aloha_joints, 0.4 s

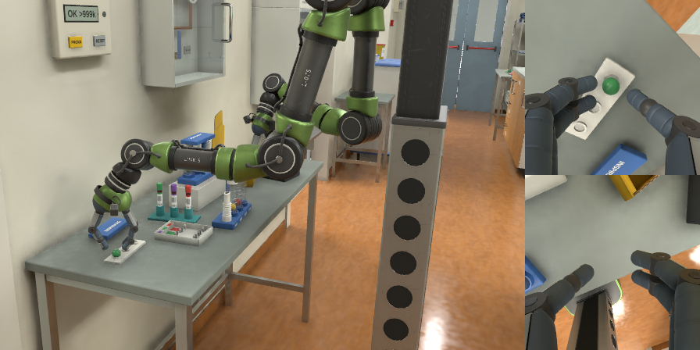R joints 23 -9 119 36 -106 94, 396 -305 141, 3 -13 -99, -31 -94 11, 39, tips 0 -28 145, 12 27 146, -12 27 146. L joints 9 7 85 -18 -55 -151, 564 322 47, 0 0 -100, 85 53 0, 31, tips 0 24 146, 12 -24 147, -12 -24 146. Torso joints 704. Base. Camera -166 1354 593, 31 -91 -28, -94 -33 3
[0.152, 0.124, 1.477, -0.313, -0.969, -2.639, 0.25, 0.000, 0.024, 0.146, 0.012, -0.024, 0.147, -0.012, -0.024, 0.146, 0.408, -0.164, 2.081, 0.620, -1.854, 1.649, 0.31, 0.000, -0.028, 0.145, 0.012, 0.027, 0.146, -0.012, 0.027, 0.146, 0.704, 0.000, 0.000, 0.000]

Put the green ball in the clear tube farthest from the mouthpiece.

[0.152, 0.134, 1.407, -0.327, -0.910, -2.616, 0.13, 0.000, 0.015, 0.146, 0.012, -0.017, 0.147, -0.012, -0.018, 0.146, 0.408, -0.164, 2.082, 0.620, -1.854, 1.649, 0.31, 0.000, -0.028, 0.145, 0.012, 0.027, 0.146, -0.012, 0.027, 0.146, 0.704, 0.000, 0.000, 0.000]
